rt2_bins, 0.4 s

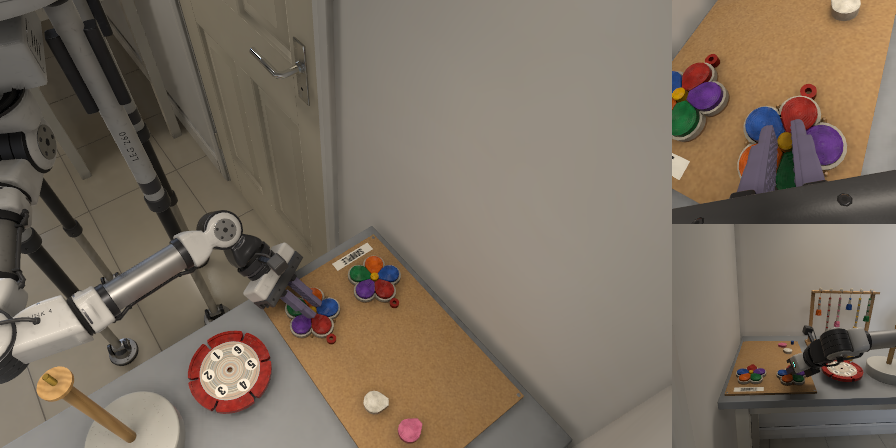R 623 392 32, 54 50 -68, 69 -73 1, 15. Base. Camera 1039 288 867, -55 21 -81, 38 92 -2

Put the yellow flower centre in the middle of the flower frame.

0 128 128 128 128 128 128 186 128 128 128
